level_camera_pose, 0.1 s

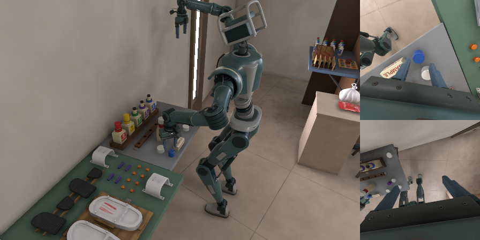R 14 522 1763, 0 100 0, 42 0 91, 110. L -46 918 1036, 0 100 0, -94 -1 -35, 48. Base. Camera 985, 1 58 81, 100 -1 0
R503630691500600500542500591110 L488729509500600500406499465048 B500500500

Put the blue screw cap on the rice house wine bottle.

L490731508500600499406500465048
